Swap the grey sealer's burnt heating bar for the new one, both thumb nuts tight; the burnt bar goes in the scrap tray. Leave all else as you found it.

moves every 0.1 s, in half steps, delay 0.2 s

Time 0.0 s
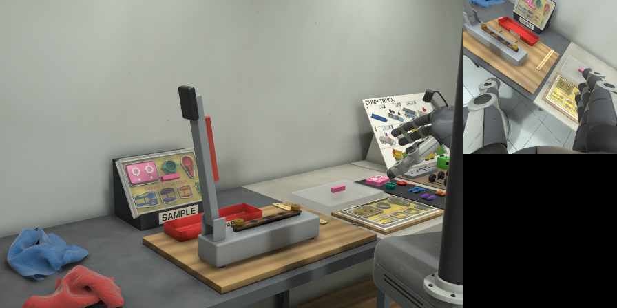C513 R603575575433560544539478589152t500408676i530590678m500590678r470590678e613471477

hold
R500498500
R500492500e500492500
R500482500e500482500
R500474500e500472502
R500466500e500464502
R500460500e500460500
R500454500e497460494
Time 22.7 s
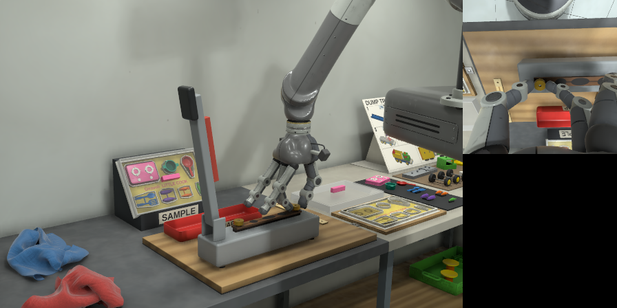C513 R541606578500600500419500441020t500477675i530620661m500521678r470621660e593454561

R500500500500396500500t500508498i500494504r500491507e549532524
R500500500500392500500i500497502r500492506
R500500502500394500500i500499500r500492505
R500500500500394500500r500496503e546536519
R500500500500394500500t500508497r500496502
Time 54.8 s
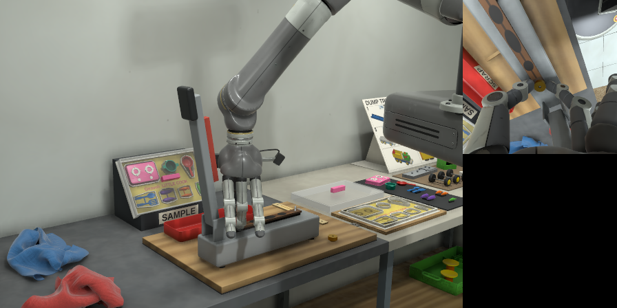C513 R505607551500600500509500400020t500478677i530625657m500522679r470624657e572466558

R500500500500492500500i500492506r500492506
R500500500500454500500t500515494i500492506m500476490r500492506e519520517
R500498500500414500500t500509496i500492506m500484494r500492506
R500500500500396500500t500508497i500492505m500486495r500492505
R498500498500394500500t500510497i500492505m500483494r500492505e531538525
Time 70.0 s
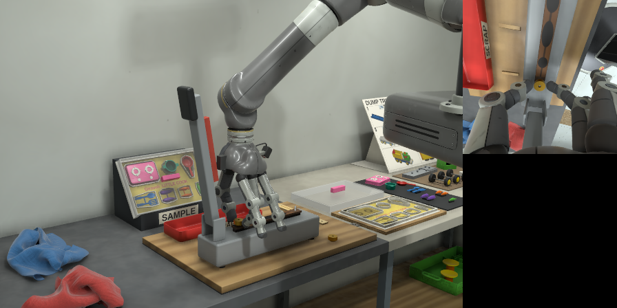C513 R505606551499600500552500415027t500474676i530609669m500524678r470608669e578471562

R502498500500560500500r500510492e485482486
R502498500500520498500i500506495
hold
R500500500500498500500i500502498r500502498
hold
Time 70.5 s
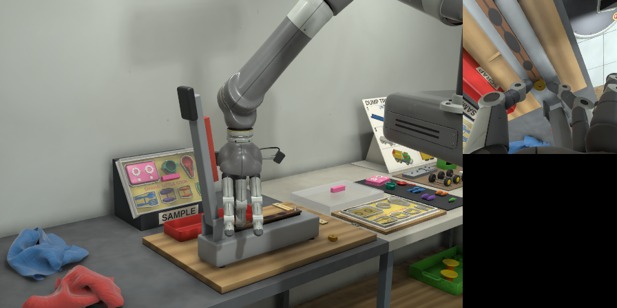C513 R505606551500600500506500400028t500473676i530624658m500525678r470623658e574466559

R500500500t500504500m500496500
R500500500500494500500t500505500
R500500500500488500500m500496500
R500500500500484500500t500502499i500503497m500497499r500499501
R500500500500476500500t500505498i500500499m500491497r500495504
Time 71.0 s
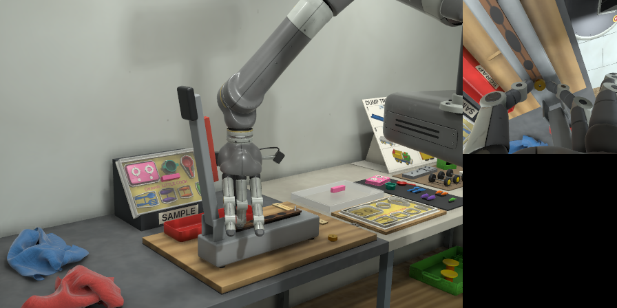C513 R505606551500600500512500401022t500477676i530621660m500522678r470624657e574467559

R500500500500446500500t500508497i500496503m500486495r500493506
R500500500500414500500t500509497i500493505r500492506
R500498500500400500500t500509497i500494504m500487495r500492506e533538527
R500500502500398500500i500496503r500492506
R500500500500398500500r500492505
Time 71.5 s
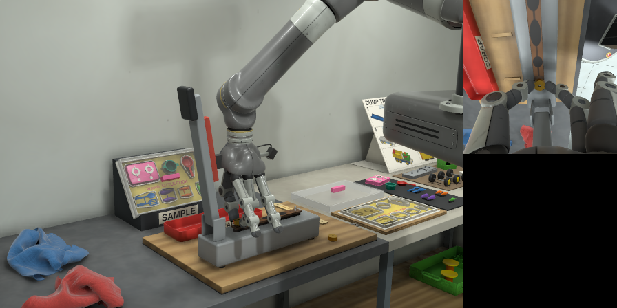C513 R505606551500600500567500425018t500478675i530609669m500519677r470616664e579473564

R500500500500398500500i500501499r500492505e530536519
R500500500500398500500r500492505
R500500500498406500500r500492505
R500500500500442500500r500492505e516522509
Rr500492504
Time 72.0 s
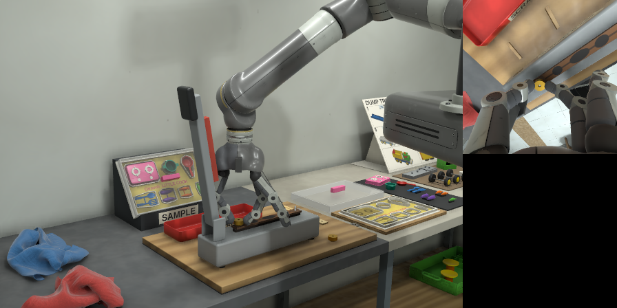C513 R505606551500600500598500518018t500478675i530604673m500520677r470603673e586483568

hold
hold
R500500500500504500500t500504499i500503499m500493498r500501500
R500500500500516500500t500499500i500501500m500499500r500503499
R500500500500550500500t500498500m500501500r500502499
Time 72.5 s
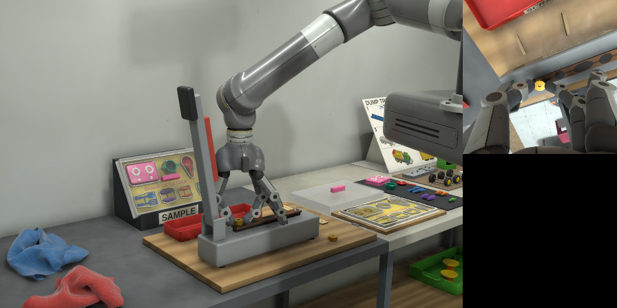C513 R505606551500600500598500518019t500478675i530604673m500520677r470597675e586484569

R502500500500586500500t500497500m500503500e484470489
R502500500500600500500
R500498500500602500500i500502499r500502499
R500498500500602500500i500505497m500501500r500505497e477464482
R500500498500602500500t500499500i500509494m500501500r500515491
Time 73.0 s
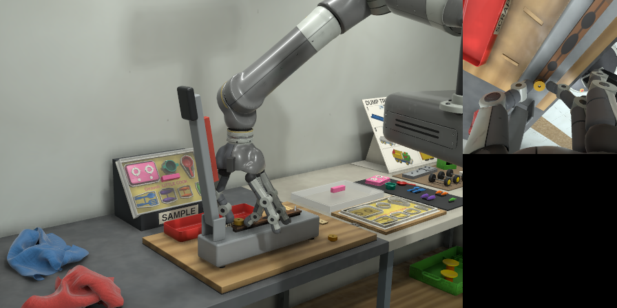C513 R505606551500600500585500447025t500475675i530603674m500523678r470599675e581475565

R500500500500604500500i500515489m500502500r500518489
R500498500500604500500t500499500i500510492r500518488e471466474
R500498500500574500500t500499500i500507495r500511491
R500500500500530500500i500505496r500506494
Rr500504496
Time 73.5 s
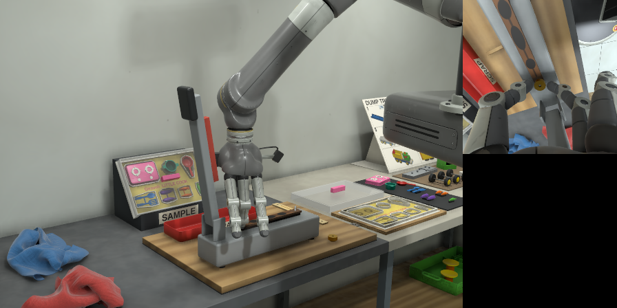C513 R505606551500600500507500400028t500474676i530614666m500525678r470620661e574467559

Ri500505496r500503497
Rt500501500i500509492m500499500r500506495
R500500500500494500500t500504500m500496500
R500500500500488500500
R502498500500486500500t500504500m500496500
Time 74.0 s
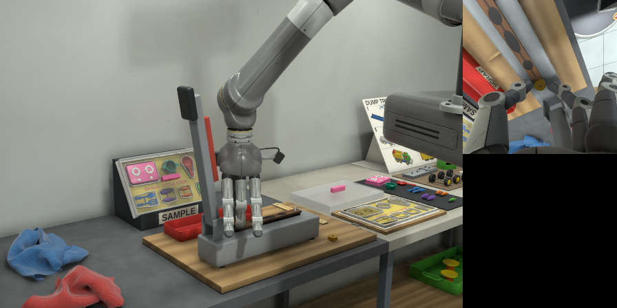C513 R505606551500600500510500400024t500475676i530620661m500523678r470623659e574467559

R502498500500482500500t500502499m500497499r500500499
R500500500500456500500t500505498i500502499m500492497r500497502
R500502500500422500500t500508497i500497502m500487495r500493506e524532522
R500500500500402500500t500508497i500493506m500487495r500492506
R500500500500398500500i500492506m500488496r500492506e531540525
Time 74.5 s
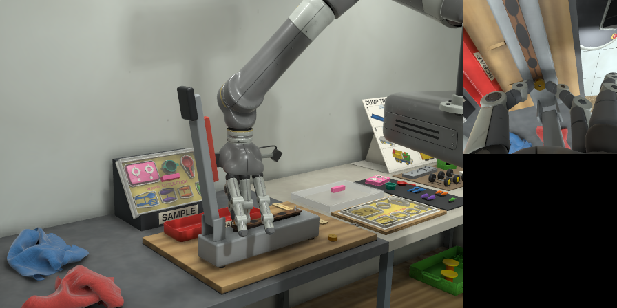C513 R505606551500600500554500416019t500478675i530619662m500520677r470620661e577470562

R500500500500398500500t500508498i500492506r500492506
R500500500500398500500i500492505r500492505
R500500500500398500500i500492505r500492505e527536518
R500500500500400500500i500492505r500492505
R500500500500430500500i500492505r500492505
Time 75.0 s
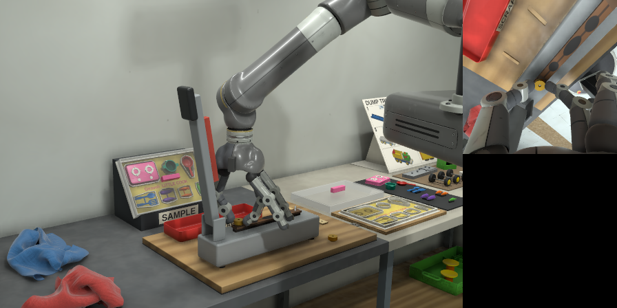C513 R505606551500600500600500499018t500478675i530607670m500520677r470607669e585481568

R502500500500472500500r500492505
Ri500496502r500492504
hold
hold
R500500500t500508497i500498501r500497501
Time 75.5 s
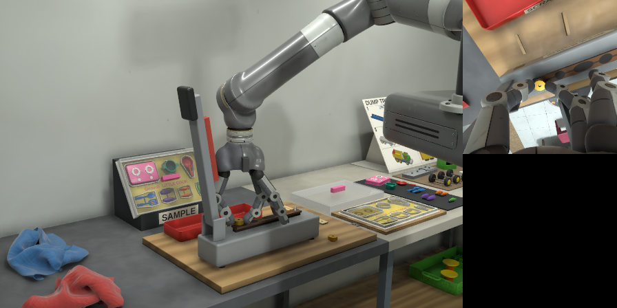C513 R505606551500600500598500521018t500478675i530599675m500519677r470597675e586484569

Rt500505498i500499500m500492497r500499500
R500500500500506500500t500501500i500499500m500498500r500501500
R500500500500522500500t500499500i500501500m500501500e500500500
R500500500500558500500t500497500m500502500
R502500500500590500500i500501500m500502500
R500500500500600500500e477462484
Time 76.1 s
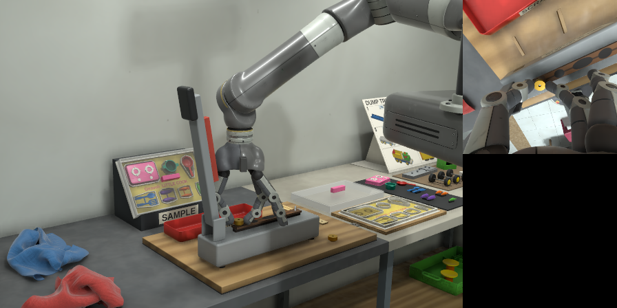C513 R505606551500600500600500499022t500476676i530600675m500521677r470597676e585482568

R500500500500602500500t500499500m500501500
R500500500500602500500t500499500i500510494m500501500r500511494e477466482
R500498500500602500500t500499500i500518488m500502500r500517490
R500498500500604500500t500499500i500518488r500520487
R500498500500600500500t500499500i500513491r500514490e472466476
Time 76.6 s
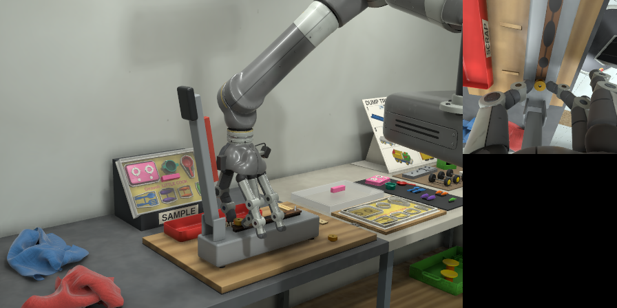C513 R505606551500600500545500411026t500474675i530611668m500523678r470609669e578472563

R500500498500564500500i500509493r500511491
R500500500500522500500i500505495r500507494
Ri500504496r500505496
Ri500504496
Rt500503500i500505496m500498500r500501499
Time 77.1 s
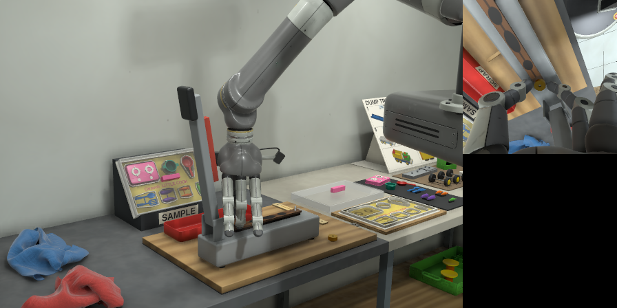C513 R505606551500600500507500400027t500473676i530620661m500524678r470623658e574467559

R500500500500494500500t500504500m500496500
R502500500500490500500t500504500
R502500500500486500500t500499500m500501500
R500500500500478500500t500503499i500499501m500496499r500499501
R500500500500448500500t500506498i500495504m500490497r500494505
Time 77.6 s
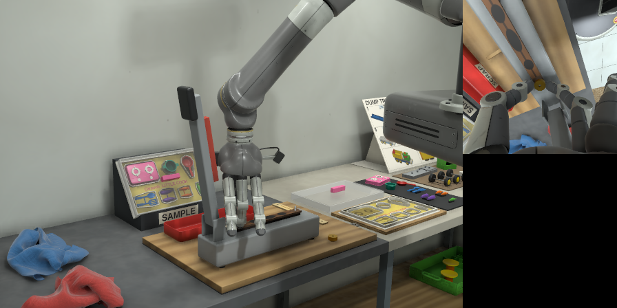C513 R505606551500600500514500401022t500476676i530625657m500522678r470624657e575467560

R500500500500416500500t500510497i500493506m500486495r500493506e526532522
R500500500500402500500i500493506r500492506
R500500502500398500500i500492506m500487496r500492506e530538523
R500500500500398500500i500492506r500492506
R500500500500398500500i500492506r500492505e523540518
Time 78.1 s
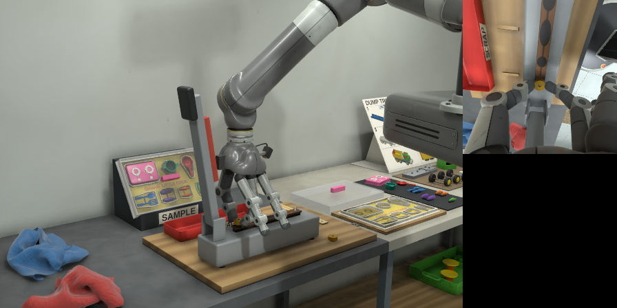C513 R505606551500600500579500438018t500478675i530617664m500520677r470615664e581475565

R500500500500398500500i500492505r500492505
R500500500500404500500r500492505e523536514
R500500500500438502500i500497502r500492505
R502500500500478502500i500495503m500487495r500492504
hold
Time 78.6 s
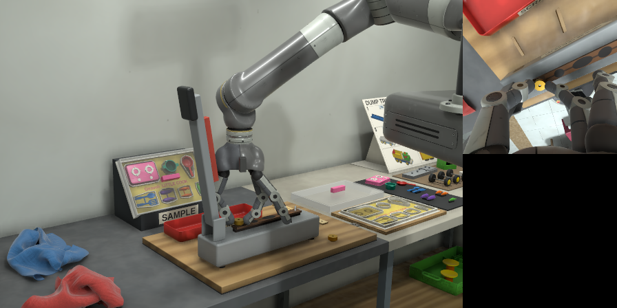C513 R505606551500600500598501521018t500478675i530606671m500519677r470602673e587485569

R500500500i500497501r500495502
Rt500507498m500490497
R500500500500506500500t500503499m500496499r500501500
R500500500500514500500t500499500i500502499m500501500r500502499
R500500500500546500500t500498500m500502500
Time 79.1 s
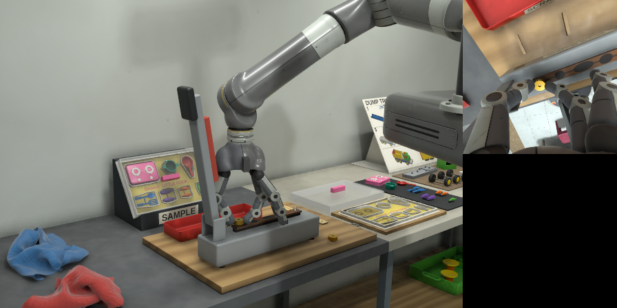C513 R505606551499600500598501518019t500477675i530602673m500520678r470598675e587484569

R500500500500582500500t500497500i500501500m500503500e482472489
R500500500500600500500
R500500500500602500500e477464484
R500498500500602500500t500499500i500506496m500501500r500509495
R502500500498602500500t500499500i500513491m500501500r500517490
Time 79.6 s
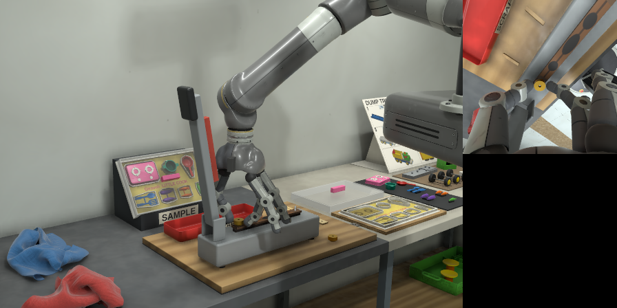C513 R505606551499600501586501448025t500475675i530604672m500523678r470598674e582476566

R502500500500602500500t500499500i500513491m500501500r500520488e474466478
R500500500500604498500i500513490m500501500r500516489
R500498500500578498500t500499500i500509492r500510492
R500498500500534500500i500507494m500501500
Rr500503497
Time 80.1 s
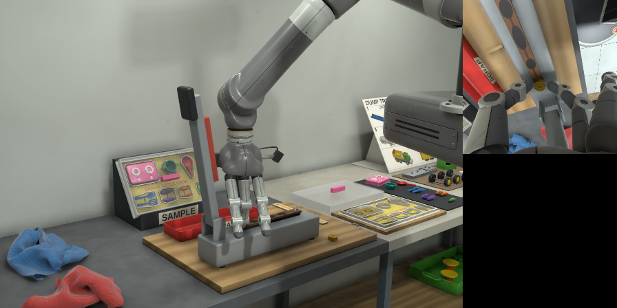C513 R505606551500600500508500400028t500473676i530621660m500524678r470622659e574467559

Rr500502498
Rm500499500
R500500500500496500500t500504500m500495500
R500500500500490500500
R500500500500486500500t500504500m500496500
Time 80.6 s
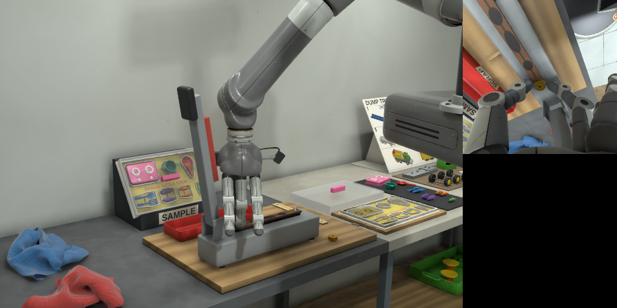C513 R505606551500600500508500400027t500474676i530625657m500524678r470624657e574467559

R500500500500484500500t500501500
R500500500500460500500t500503499i500497503m500493498r500497503e515518514
R500500500500424500500t500506498i500493506m500488496r500493506
R500500502500404500500t500508497i500493506m500486495r500493506
R500500502500398500500t500510497i500492506m500486495r500492506e530536523
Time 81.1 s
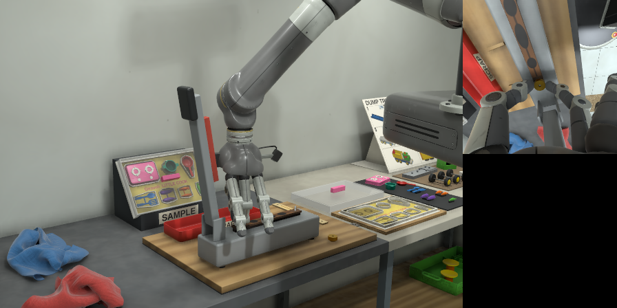C513 R505606551500600500544500410020t500477675i530622659m500520678r470622659e578471562

R500500500500396500500t500509497i500492506r500492506
R500500500500398500500i500492506r500492506e528538520
R500500500500398502500i500492505r500492505
R500500500500398502500i500492505r500492505e525538516
R500500500500426500500i500493504r500492505
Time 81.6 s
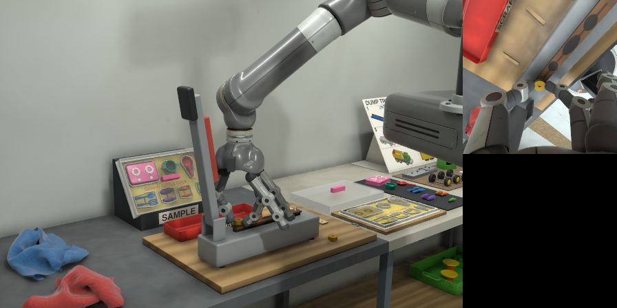C513 R505606551500600500599500487018t500478675i530610669m500519678r470610668e585481568

R500500500500468500500i500492504r500492505
hold
Ri500494503
Ri500494503
R500500500500504500500t500504499i500498501m500494498
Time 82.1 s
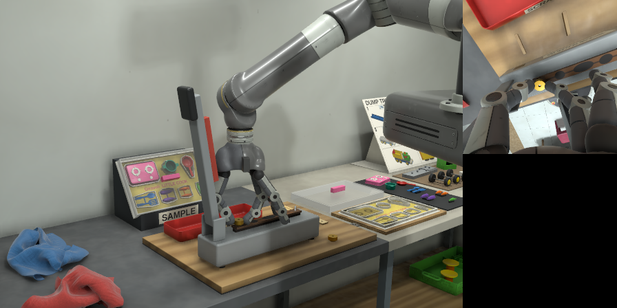C513 R505606551500600500598500521018t500478675i530599674m500519678r470600675e587484569

R500500500500508500500t500499500i500503499m500501500r500501499
R500500500500536500500t500498500i500504498m500502500e495490497
R500500500500574500500t500497500m500503500
R500500500500596500500t500497500r500501500e482466487
R502498500500602500500
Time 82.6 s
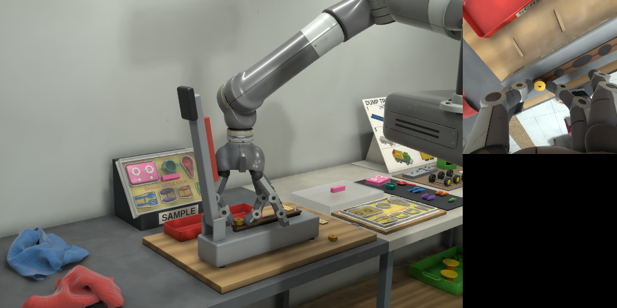C513 R505606551500600500600500491023t500476675i530600674m500522678r470600674e585481568

R502500500500602500500t500500499e475464482
R500500500500602500500t500499500i500512493m500502500r500511493
R500500500500602500500i500516490r500517488
R500498500500604500500i500516489r500517488e472466476
R500498500500590500500i500513490r500513490
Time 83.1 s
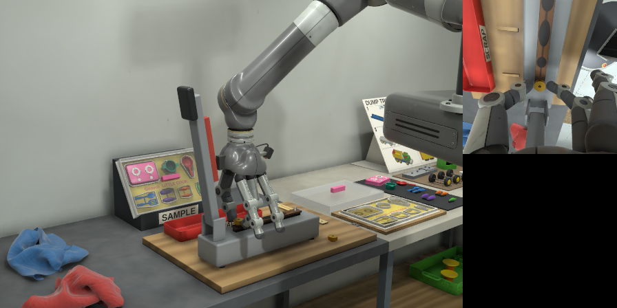C513 R505606551500600501538501407027t500474675i530612667m500524678r470613666e578471562

R502500500500548500500i500509493r500508493
Ri500506495r500505496
Ri500503497r500503497
hold
R500500500498496500500t500504501m500495500
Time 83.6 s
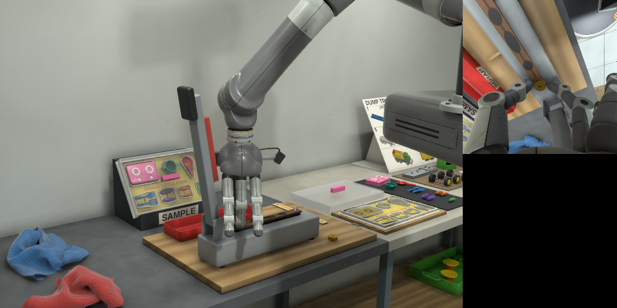C513 R505606551500600501507501400028t500474675i530623658m500525678r470624658e574467559

R500500500500492500500i500501499
R500500500500488500500m500495500
R500500500500484498500t500502499i500500501m500497499
R500500500500468498500t500504498i500498502m500492497r500503497
R500500500500434500500t500508497i500493506m500487495r500499501e521524519
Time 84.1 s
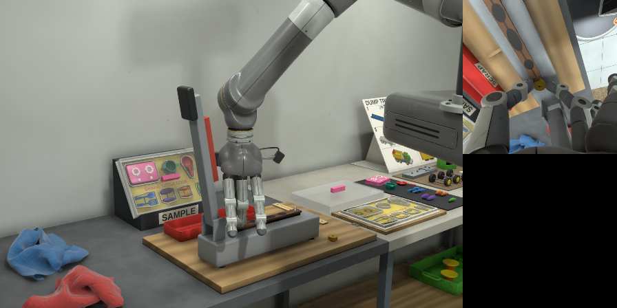C513 R505606551500600500519500402021t500477676i530625657m500521678r470619662e575468560

R500498500500408502500t500509497i500493506m500487495r500495504
R500498502500400502500t500509497i500492506m500487495r500494505
R500500500500398500500t500509497i500492506m500487495r500493505e530536521
R500498500500398500500i500492506
R500498500500398500500i500492505r500497502e525542518
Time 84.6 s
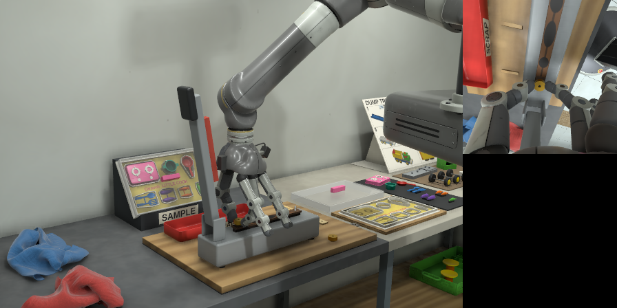C513 R505606551500600500583500445018t500478675i530615665m500519677r470612668e582476566

R500500500500398500500i500492505
R500500500500414500500i500492505r500501499
R500498500500456500500i500492505
Ri500492504
R500500500500500502500
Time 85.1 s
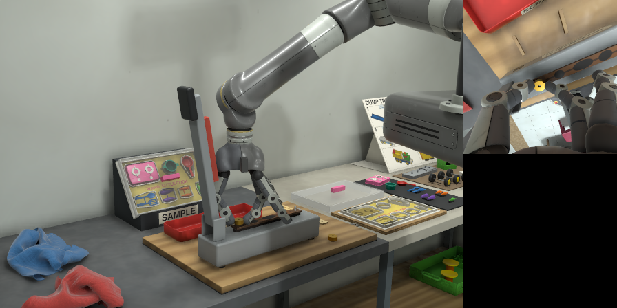C513 R505606551500600500598500521018t500478675i530603673m500519677r470604673e587484569

hold
R500498500500500500500i500496501
hold
hold
R500498500500506500500t500505498i500501500m500492497r500503498
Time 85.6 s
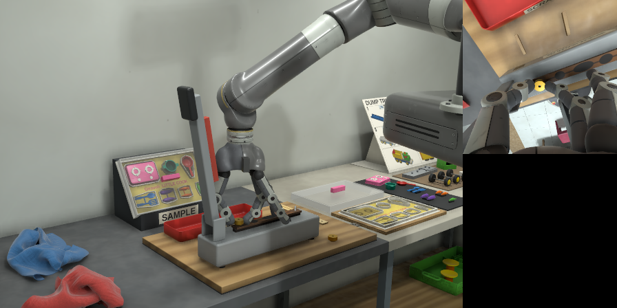C513 R505606551500600500598500521018t500478675i530595676m500519677r470603673e587484569

R500498500500516500500t500501500m500499500r500501500e500500500
R500500500500550500500t500499500m500501500
R502500500500586500500t500497500m500502500
R502498498500600500500t500497500m500503500r500501500e479464485
R500500498500602500500
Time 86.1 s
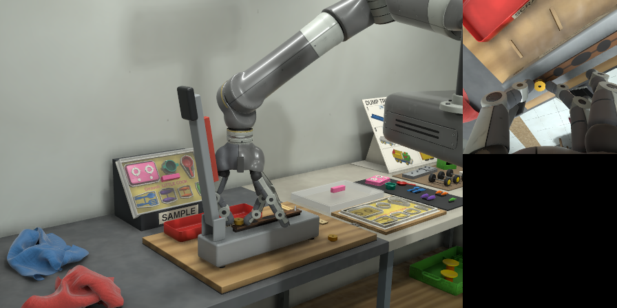C513 R505606551500600500596500473023t500475676i530596676m500522678r470603673e585480567

R500500502500602500500i500507497r500504497e475466482
R500498500500602500500t500499500i500516491m500501500r500512492
R502500500500604500500t500499500i500519489m500501500r500512492e472466478
R500500500500604500500t500499500i500516489m500501500r500518487
R500500500500574500500t500499500i500514490r500511491
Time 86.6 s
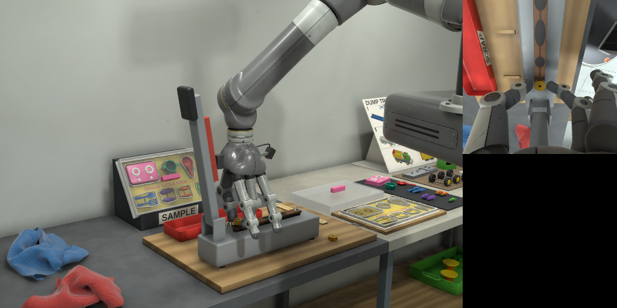C513 R505606551500600500539501408027t500474676i530609669m500524678r470610669e578471562

R500498500500530500500i500510492m500501500r500505496
Rr500505496
hold
Rt500502500i500502498m500499500r500506494
R500500500500494498500t500505500m500495500
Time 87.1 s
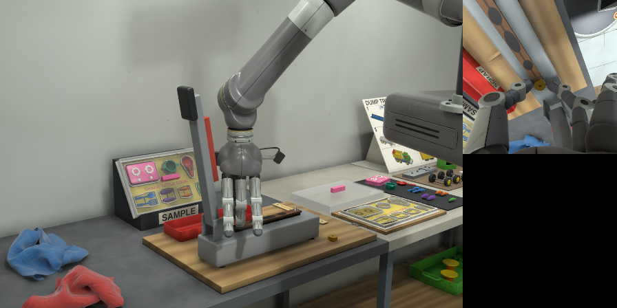C513 R505606551499600500506500400028t500473676i530622659m500525678r470620661e575467560

R500500500500488500500
R502500500500486500500t500504500m500496500
R502500500500482500500t500503499i500502498m500496499r500504496
R500500500500456500500t500506498i500499501m500491497r500502499e515520514
R500500500500422500500t500509496i500495504m500486494r500497502
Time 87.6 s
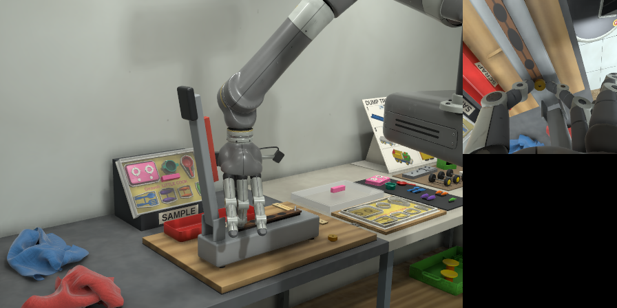C513 R505606551500600500518500402021t500477676i530622660m500521678r470619662e575468560

R500500500500402500500i500492506r500494504
R500500500500398500500t500510497i500491507m500486495r500492506e530540523
R500500500500398500500i500492506r500492505
R500498500500398500500i500492505r500492505
R500500500500398500500i500495503r500492505e527536518
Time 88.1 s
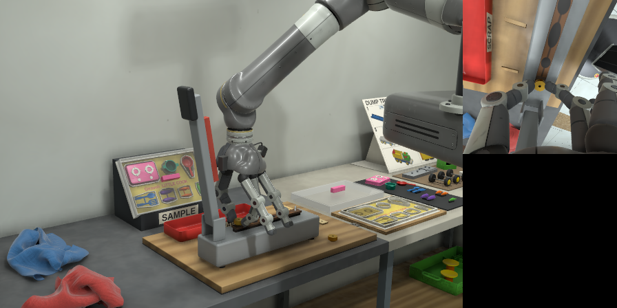C513 R505606551500600500588500452018t500478675i530612667m500520677r470612667e583478566

R500500500500400500500i500496502r500492505
R502500500500430500500i500494503r500492505
R502500500500472500500
Ri500494503r500496502
Ri500494503
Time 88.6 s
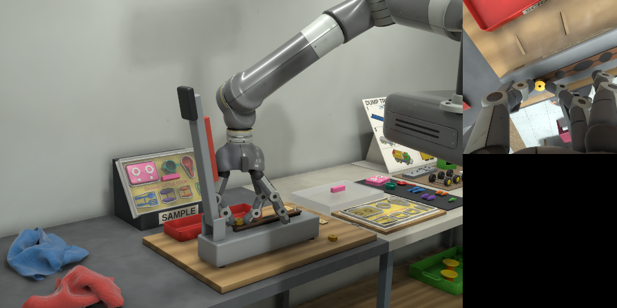C513 R505606551500600500598500521018t500478676i530602673m500520677r470599675e587484569

Rt500508497m500488496r500499500
R500500500500504500500t500504499i500499500m500495499r500501500
R500500500500510500500t500499500i500504498m500501500e504502501
R502500500500538500500t500498500i500504498m500502500r500501500e498494498
R502500500500576500500t500497500m500503500
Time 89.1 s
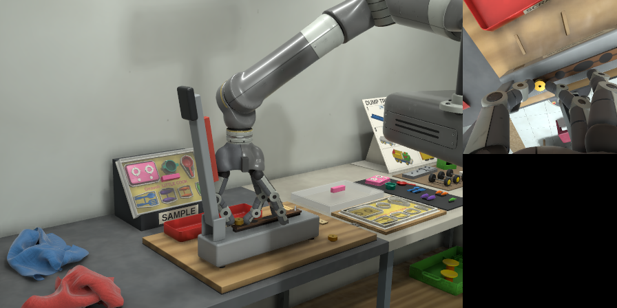C513 R505606551500600500599500514020t500477676i530600674m500521678r470599675e587485569

R500500500500598500500t500497500m500503500
R500500500500602500500m500502500e479464485
R500498500500602500500i500503498r500503498
R500498500500602500500t500499500i500513492m500501500r500512492e474464480
R500498500500602500500i500516490r500514491
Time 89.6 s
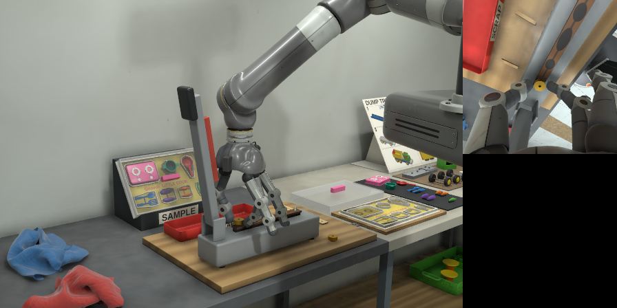C513 R505606551500600500570500428027t500474676i530602672m500524678r470601674e581475565

R500500500500606500500i500515490r500515490e472466476
R500500500500586500500i500512491m500501500r500515489
R500500500500542500500r500511491
Ri500505496r500507494
Ri500502498
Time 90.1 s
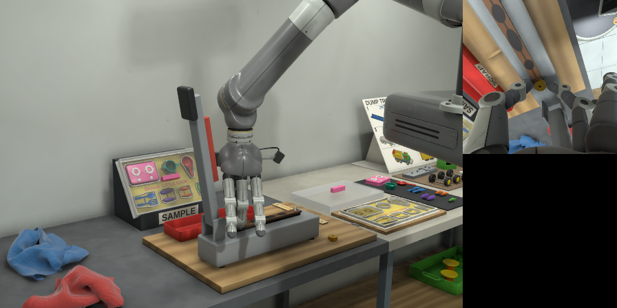C513 R505606551500600500507500400028t500473676i530623659m500525678r470622659e575467560

hold
R500500500500496500500t500505500i500501499m500495500r500501499
R500500500500492500500
R502500500500488500500
R500500500500484500500t500503499i500502498m500497499
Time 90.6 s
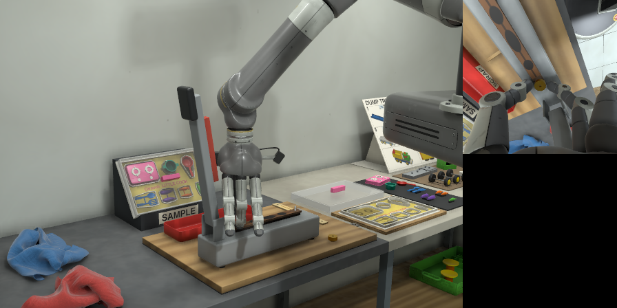C513 R505606551500600500510500400023t500476676i530622659m500522678r470624657e575468560

R500500500500466500500t500505498i500499500m500492497r500495504
R500498500500432500500t500508497i500495504m500487495r500493506e521526519
R500498500500406500500t500509497i500493506m500486495r500493506
R500500500500398500500t500509497i500494505r500492506e526538522
R500500500500398500500i500495504r500492506
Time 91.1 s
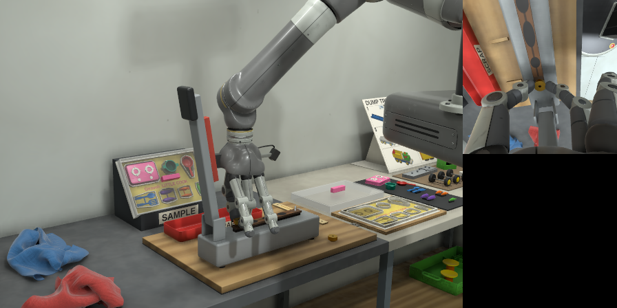C513 R505606551500600500557500418018t500478676i530615665m500520677r470619662e579473564

R500498500500398500500t500509497i500495503r500492506e528540520
R500498500500398500500r500492505
R502500500500398502500i500498502r500492505
R502500500500418502500i500494503r500492505e518532511
R502498500500460500500i500493504r500492505
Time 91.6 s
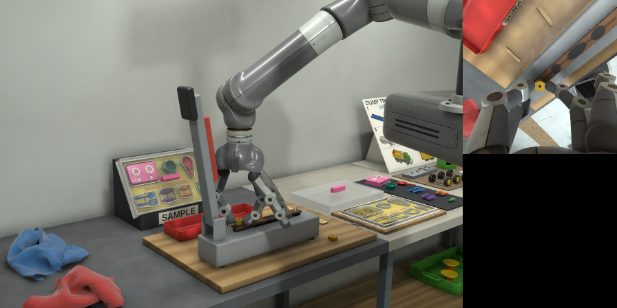C513 R505606551500600500599500511018t500478676i530608670m500520677r470606671e586483569

hold
R500500500500500500500i500494503r500497501
hold
Rr500499500
R502498500500502500500t500505498i500499500m500493498
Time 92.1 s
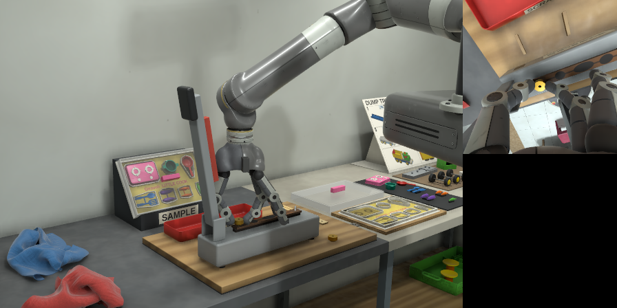C513 R505606551500600500598500521018t500478676i530599675m500520677r470599675e588486569

R502498500500506500500t500501500i500502499m500499500r500500501
R502500500500528500500t500499500m500501500
R500500500500566500500t500498500m500503500e486478492
R500500500500594500500t500497500m500503500r500499500
R500500500500602500500e475464484
